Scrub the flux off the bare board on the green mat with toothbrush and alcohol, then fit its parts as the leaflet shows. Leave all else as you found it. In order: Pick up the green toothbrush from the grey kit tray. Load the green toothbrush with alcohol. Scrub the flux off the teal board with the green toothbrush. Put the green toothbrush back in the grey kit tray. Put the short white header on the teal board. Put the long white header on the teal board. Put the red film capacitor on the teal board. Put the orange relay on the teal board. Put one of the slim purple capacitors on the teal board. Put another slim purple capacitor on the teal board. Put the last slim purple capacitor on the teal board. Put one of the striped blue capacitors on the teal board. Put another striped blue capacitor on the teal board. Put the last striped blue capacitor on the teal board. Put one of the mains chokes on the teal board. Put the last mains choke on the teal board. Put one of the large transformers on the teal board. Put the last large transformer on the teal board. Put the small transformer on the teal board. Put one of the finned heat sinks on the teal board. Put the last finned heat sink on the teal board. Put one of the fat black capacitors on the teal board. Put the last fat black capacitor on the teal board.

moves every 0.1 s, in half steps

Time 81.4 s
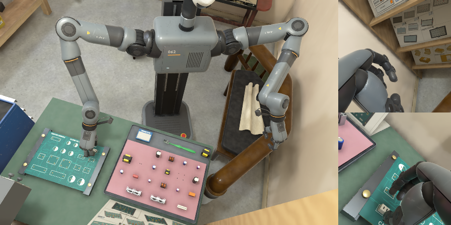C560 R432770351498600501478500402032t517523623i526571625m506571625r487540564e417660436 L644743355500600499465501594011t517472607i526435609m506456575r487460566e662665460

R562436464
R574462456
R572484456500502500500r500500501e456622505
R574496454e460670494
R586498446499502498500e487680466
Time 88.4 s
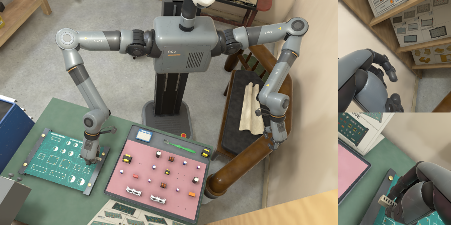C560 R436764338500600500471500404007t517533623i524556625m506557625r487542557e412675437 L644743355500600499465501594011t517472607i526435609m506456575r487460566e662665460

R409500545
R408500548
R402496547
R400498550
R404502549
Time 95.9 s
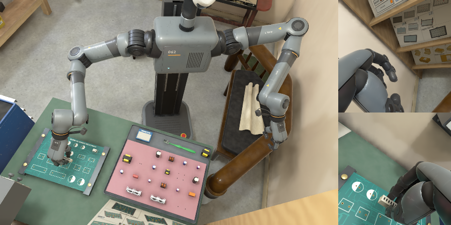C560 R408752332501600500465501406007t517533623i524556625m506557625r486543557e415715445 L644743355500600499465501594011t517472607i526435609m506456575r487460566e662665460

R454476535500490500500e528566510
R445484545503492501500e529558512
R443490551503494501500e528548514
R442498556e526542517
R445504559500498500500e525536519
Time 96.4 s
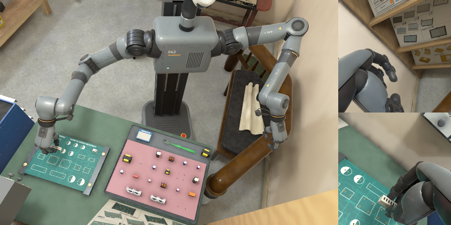C560 R394748344501600501471501404007t517533623i524556625m506557625r486543557e422730449 L644743355500600499465501594011t517472607i526435609m506456575r487460566e662665460

R450510560e523532520
R455512558e521528521
R460514554e520524517
R466514551e519520515
R473514546e517516514
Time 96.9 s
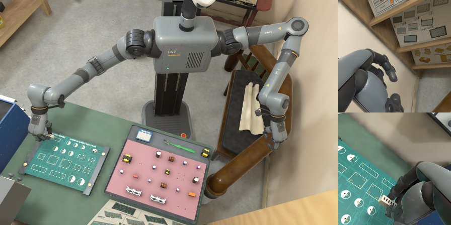C560 R383752360501600500472501404007t517533623i524556625m506557625r486543557e429737454 L644743355500600499465501594011t517472607i526435609m506456575r487460566e662665460

R478512538e512514513
R484508530e509510510
R490506520e506506506
R495504510e503502503
R499502504e502502499
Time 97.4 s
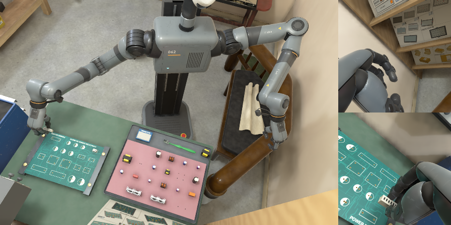C560 R379754367501600501472501404007t517533623i524556625m506557625r486543557e431740457 L644743355500600499465501594011t517472607i526435609m506456575r487460566e662665460

hold
hold
hold
R500506500
R500514500
R500526500
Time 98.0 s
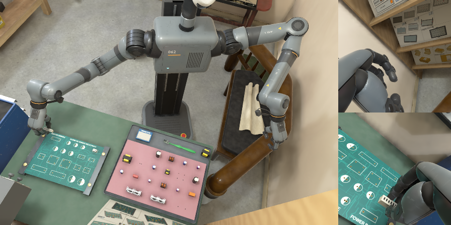C560 R379755367501600501472501404007t517533623i524556625m506557625r486543557e432740457 L644743355500600499465501594011t517472607i526435609m506456575r487460566e662665460

R497536499
R497552499
R500562500496500501500
R501566502
R501558502496502501500
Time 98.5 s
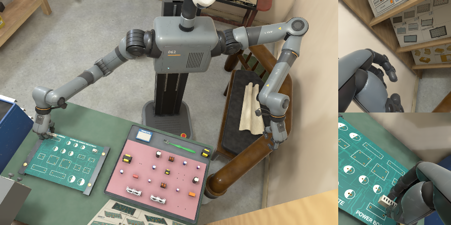C560 R379769367501600499472499404007t517533623i524556625m506557625r486543557e436744458 L644743355500600499465501594011t517472607i526435609m506456575r487460566e662665460

R500544500
R500528500
R500514500
hold
hold
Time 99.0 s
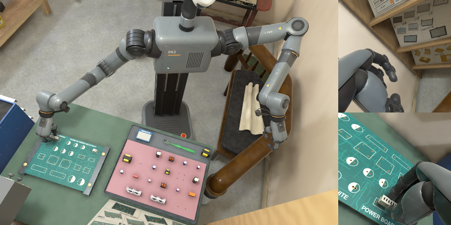C560 R379776367500600498471498404007t517533623i524556625m506557625r486543557e438746459 L644743355500600499465501594011t517472607i526435609m506456575r487460566e662665460

hold
R502504499
R502508499
R501508497
R499506498
R499504498
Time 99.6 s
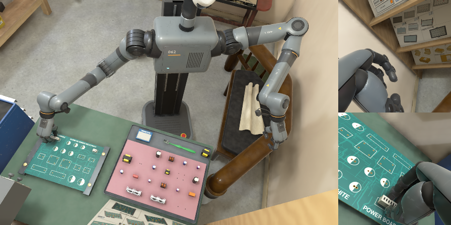C560 R379778367500600498471498404007t517533623i524556625m506557625r486543557e439746459 L644743355500600499465501594011t517472607i526435609m506456575r487460566e662665460

R499504498
R500504500
hold
hold
R500502500
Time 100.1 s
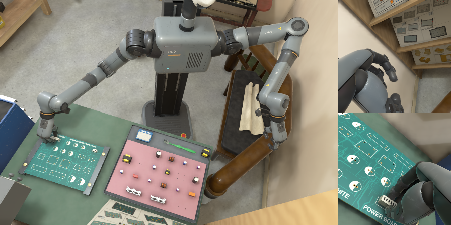C560 R379779367500600498471498404007t517533623i524556625m506557625r486543557e439746459 L644743355500600499465501594011t517472607i526435609m506456575r487460566e662665460

hold
hold
R500502500t502512496i499492497m500495498
R500504500t501504499i500497499m500498499
Rt500499500i500501500m500501500
Rt500499500i500501500
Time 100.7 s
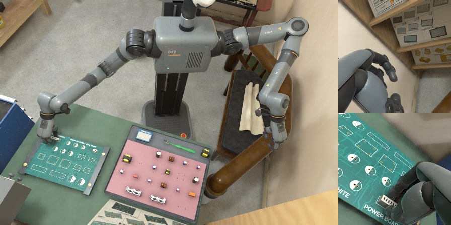C560 R379779367500600498471498404009t517532624i524557625m506557625r486543557e439746459 L644743355500600499465501594011t517472607i526435609m506456575r487460566e662665460

Rt500499500i500502500m500502500
R500498500t500498500i500502500m500503500
R500490500t500495500i501507500m500507500r500499501
R500474500t500490500i501513500m500511500r500499505
R502452499t500493500m500510500r500499505
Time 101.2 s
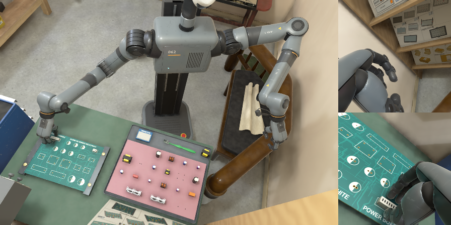C560 R379777366500600498471498404023t517526624i525565625m506565625r487542558e438746459 L644743355500600499465501594011t517472607i526435609m506456575r487460566e662665460

R510432497t500497500r500499505
R534428487r500499505
R563436474r500499504
R585460463r500499503
R598482457
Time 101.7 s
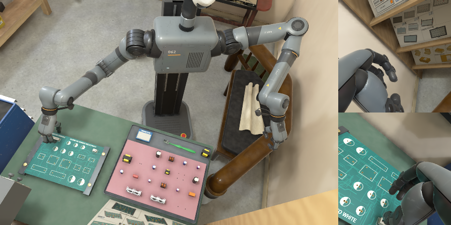C560 R391761361500600498471498404032t516523624i526572625m506571625r487540566e438746458 L644743355500600499465501594011t517472607i526435609m506456575r487460566e662665460

R603494455502500499500
R601498456
R601500456
R603500455
R601500456
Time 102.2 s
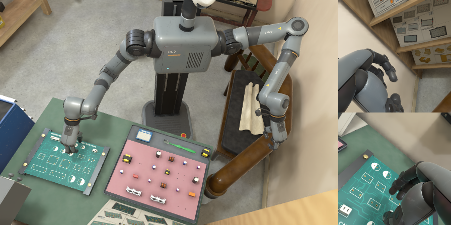C560 R418760349500600499471499404032t517523624i526572625m506571625r487540567e443750452 L644743355500600499465501594011t517472607i526435609m506456575r487460566e662665460

R603500455
R603500455
R601500456502500499500
R601500456
R599500456
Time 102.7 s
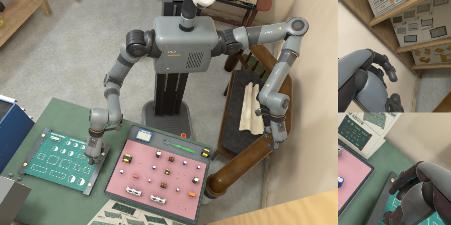C560 R446760337500600500470500404032t517523624i526572625m506571625r487540567e449753440 L644743355500600499465501594011t517472607i526435609m506456575r487460566e662665460

R601500456
R601500456
R601504456
R598512459
R585526465
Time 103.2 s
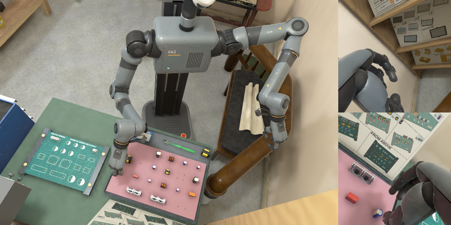C560 R473761325500600500471500404032t517523624i526572625m506571625r487540567e459754425 L644743355500600499465501594011t517472607i526435609m506456575r487460566e662665460

R564538471500500500500
R539542484
R517538493
R504524499
hold
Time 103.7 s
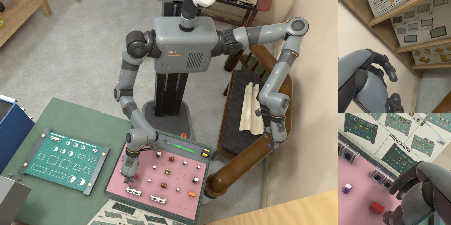C560 R483771321500600500470500404032t517523624i526572625m506571625r487540567e464755424 L644743355500600499465501594011t517472607i526435609m506456575r487460566e662665460

hold
hold
R510524499t500505500i499493500m500494500
R518546497
R513546496t500505500i499492500m500494500
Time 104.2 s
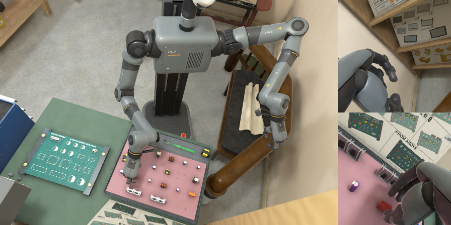C560 R485777320500600500471500404023t517527624i525565625m506566625r487540567e465755425 L644743355500600499465501594011t517472607i526435609m506456575r487460566e662665460

R506534498t500504500i499492499m500494499
R500522500t500504500i499492499m500494499
R500512500t500505500i499493500m500495500
Rt500505500i500495500m500495500
Rt500503500i500498500m500495500
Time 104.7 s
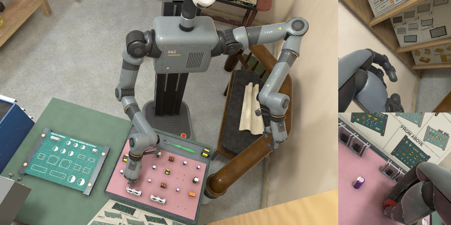C560 R486781320500600500471500404010t516532624i524557625m506559625r487540567e465756426 L644743355500600499465501594011t517472607i526435609m506456575r487460566e662665460

Rt501503499i500496499m500499499
Rt501509497i499494498m500497498r500500498
Rt502515495i499491497m500495497r500500497
Rt502517494i499490496m500494497r500500497
Rt502516495m500493497r500500497
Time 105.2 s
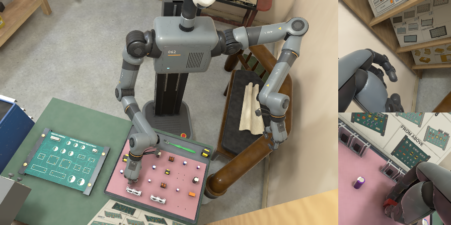C560 R486781320500600500471500404007t517533623i524556625m506558624r487540563e465756426 L644743355500600499465501594011t517472607i526435609m506456575r487460566e662665460

Rr500500497
Rr500500497
R498494501i499490496r500500497
R499484503
R500468500r500501498
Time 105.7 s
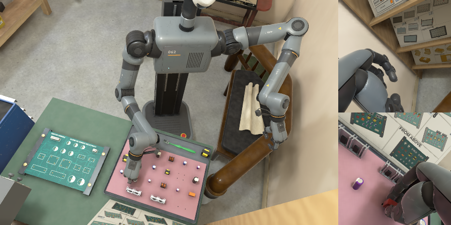C560 R486779320500600500471500404007t517533623i524556625m506558624r487540559e465756426 L644743355500600499465501594011t517472607i526435609m506456575r487460566e662665460

R498456501
R487444504
R470438511r500501498
R443448520502498499500
R420464527
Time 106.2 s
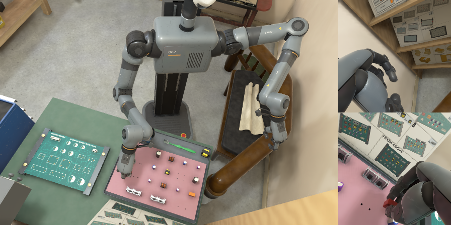C560 R477765323500600500471500404007t517533623i524556625m506558624r487542557e462755424 L644743355500600499465501594011t517472607i526435609m506456575r487460566e662665460

R409482531
R407494531e456496541
R407498531
R408498533
R408500533
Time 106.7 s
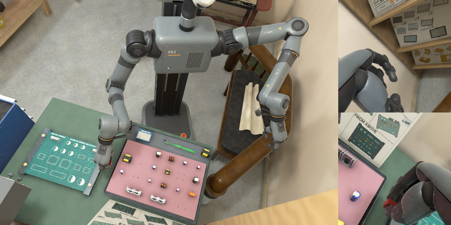C560 R452763332500600501471501404007t517533623i524556625m506558624r487542556e452753435 L644743355500600499465501594011t517472607i526435609m506456575r487460566e662665460

R407504531
R409514531
R415526529500498500500
R434540523
R459550515
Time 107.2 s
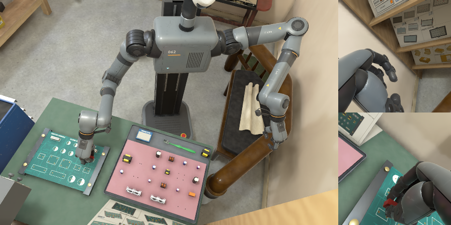C560 R431770339500600501473501404007t517533623i524556625m506558624r487542556e446752445 L644743355500600499465501594011t517472607i526435609m506456575r487460566e662665460

R482544508
R494532502
R500516500
hold
hold
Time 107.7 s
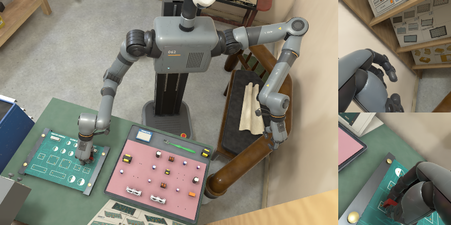C560 R429776340500600501472501404007t517533623i524556625m506558624r487542556e447752448 L644743355500600499465501594011t517472607i526435609m506456575r487460566e662665460

R500504500498508501500
R501508502497514499500
R503508501497510499500
R500504500
R497504499
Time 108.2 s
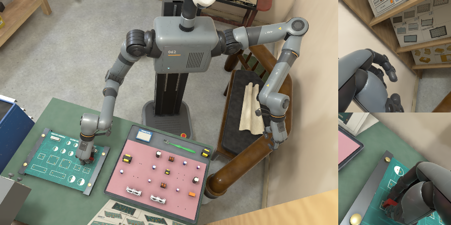C560 R429777340501600499466499406007t517533623i524556625m506558624r487542556e449754448 L644743355500600499465501594011t517472607i526435609m506456575r487460566e662665460

R497504499
R499504498
R500504500
hold
hold
hold
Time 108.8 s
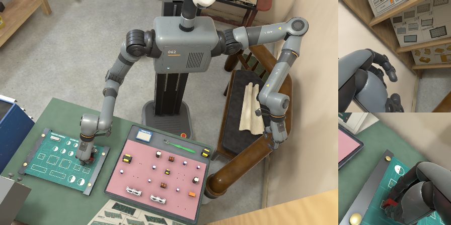C560 R429778340501600499466499406007t517533623i524556625m506558624r487542556e449754448 L644743355500600499465501594011t517472607i526435609m506456575r487460566e662665460

R500502500t501508498i500495498m500497499
R500504500t499500500i500499500m500499500
Rt500499500i500501500m500501500
Rt500499500i500502500m500502500
Rt500499500i500502500m500503500
